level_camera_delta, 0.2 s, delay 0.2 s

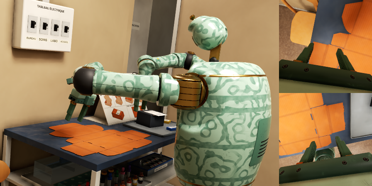R 35 285 1538, -2 100 8, 55 -5 83, 55. L -236 321 1333, -29 96 -3, 52 18 83, 65. Base. Camera 1317, 2 14 99, 99 -12 0

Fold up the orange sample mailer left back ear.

R433547576520501507445 L500514500500499500435 B500500500
